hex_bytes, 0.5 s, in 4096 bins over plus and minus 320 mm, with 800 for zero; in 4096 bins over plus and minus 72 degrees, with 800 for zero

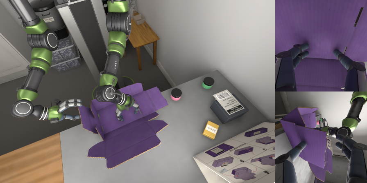R -330 610 321, 95 17 25, 13 -98 16, 79, tips 0 -49 145, 12 47 147, -12 47 147. L -112 732 337, 2 99 -12, 93 2 38, 66, tips 0 42 146, 12 -40 147, -12 -41 146. Base. Camera 753, -7 83 56, 100 8 0

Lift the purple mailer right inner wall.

7ED87988E8278847E366C8008097FF8007F78008007F78008008008008008008007938008008008008007F7800800800800800800
